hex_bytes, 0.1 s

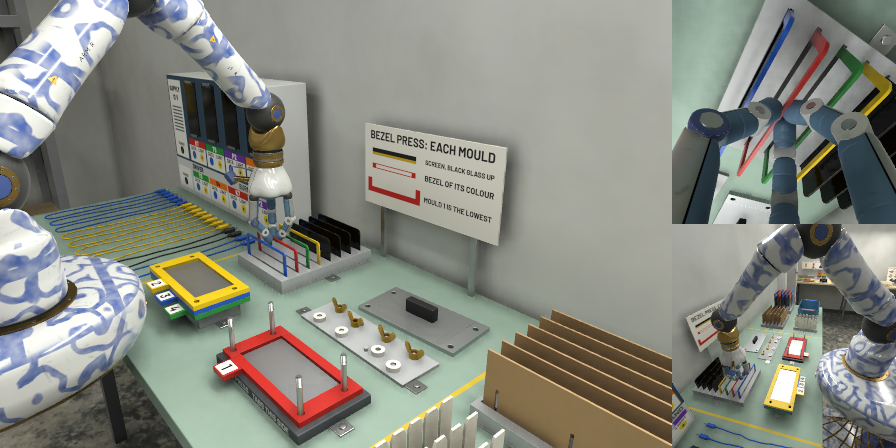R -139 393 983, -1 100 0, 78 1 62, 1, tips 0 -10 146, 6 5 146, -7 5 146. Base. Camera 473, -1 35 94, 100 2 0

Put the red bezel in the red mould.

8018027F7800800800F3B8008147F07ED7F67E98127ED7EC800800800
